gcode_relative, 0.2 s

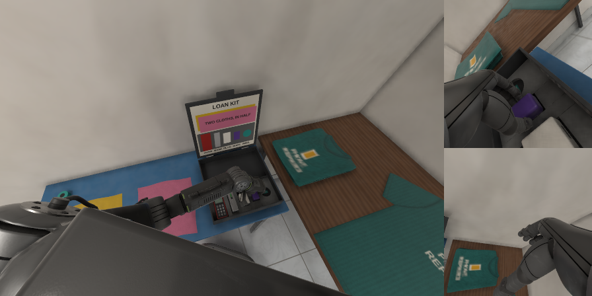R 530 -220 732, 0 0 -100, 100 0 0, 81, tips 13 -10 103, 18 89 104, 3 90 105, -11 90 102, -24 88 86. L 415 -51 27, 0 0 -100, -49 87 0, 26, tips 12 -18 105, 18 -56 106, 3 -56 105, -11 -55 103, -23 -51 92. Base. Head 16 54. Camera 123 19 745, 56 16 -81, 28 -96 0

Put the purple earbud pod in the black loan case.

T2 G91 G1 X0.3 Y-0.1 Z0.1 A0.0 B0.0 C0.0 S27.0
T2 M100 (thumb) 0.2 7.2 1.1
T2 M100 (index) 0.1 -4.1 0.1
T2 M100 (middle) -0.5 -3.1 0.6
T2 M100 (ring) 0.4 -2.5 0.2
T2 M100 (little) 0.0 -1.5 0.0
